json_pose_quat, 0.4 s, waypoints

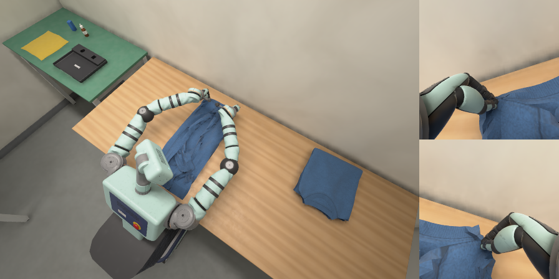R 833 -93 50, 20 25 -95, 91 -41 8, 0, tips 11 35 105, 15 40 105, 4 45 107. L 833 89 49, 19 -25 -95, -91 -41 -8, 0, tips 11 -37 104, 17 -40 105, 3 -46 107. Base. Camera 189 -335 1048, 36 23 -90, 55 -83 1
{"right": {"position": [0.833, -0.093, 0.050], "rotation": [0.053, -0.825, -0.541, -0.154], "gripper": 0.000, "thumb": [0.011, 0.035, 0.105], "index": [0.015, 0.040, 0.105], "middle": [0.004, 0.045, 0.107]}, "left": {"position": [0.833, 0.089, 0.049], "rotation": [0.053, 0.825, -0.542, 0.152], "gripper": 0.000, "thumb": [0.011, -0.037, 0.104], "index": [0.017, -0.040, 0.105], "middle": [0.003, -0.046, 0.107]}, "base": [0.000, 0.000, 0.000]}

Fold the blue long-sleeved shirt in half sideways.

{"right": {"position": [0.824, -0.094, 0.071], "rotation": [0.029, -0.818, -0.554, -0.153], "thumb": [0.014, 0.055, 0.096], "index": [0.017, 0.029, 0.100], "middle": [0.004, 0.035, 0.101]}, "left": {"position": [0.823, 0.091, 0.071], "rotation": [0.030, 0.817, -0.555, 0.152], "thumb": [0.015, -0.054, 0.097], "index": [0.016, -0.029, 0.100], "middle": [0.004, -0.035, 0.101]}}
